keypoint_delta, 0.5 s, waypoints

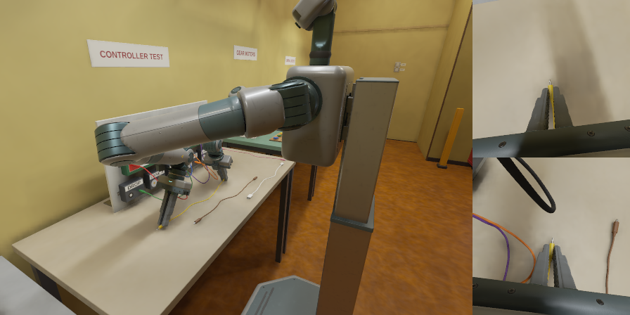R -60 543 1151, 17 87 47, 94 0 -34, 9. L -269 543 763, -25 86 -44, -87 0 49, 9. Base. Camera 564, 0 35 94, 100 -1 0

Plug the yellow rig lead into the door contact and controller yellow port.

R536435469500498500483498510 L544434489499500505481500510 B500500500
